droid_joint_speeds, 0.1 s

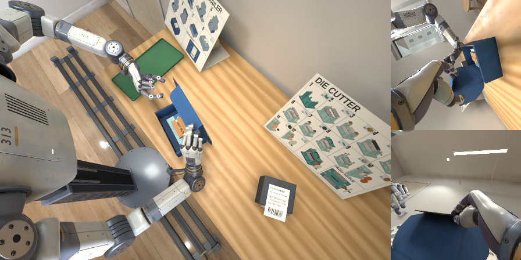R joints 1 12 -14 76 -24 76 42, 462 -68 185, 53 84 11, -16 -3 99, 0, tips 6 42 123, 18 52 125, 5 57 127, -10 43 55, -22 42 51. L joints 3 65 -39 118 -44 24 9, 425 155 164, 82 -46 -35, 49 87 0, 54, tips 15 -12 124, 24 -81 126, 6 -81 126, -10 -40 66, -21 -39 59. Torso joints 800. Base. Camera 429 -281 798, 7 31 -95, 90 -42 -7

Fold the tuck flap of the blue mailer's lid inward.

[-0.29, 0.16, -0.02, 0.65, 0.01, -0.66, 0.35, 1.00, 0.018, -0.003, -0.007, 0.000, 0.000, 0.000, -0.003, -0.012, -0.013, 0.000, 0.000, 0.000, 0.000, 0.000, 0.000, -0.06, 0.01, 0.05, 0.00, 0.04, 0.02, -0.05, 0.43, 0.000, 0.000, 0.000, 0.000, 0.000, 0.000, 0.000, 0.000, 0.000, 0.000, 0.000, 0.000, 0.000, 0.000, 0.000, 0.000, 0.000, 0.000, 0.00]
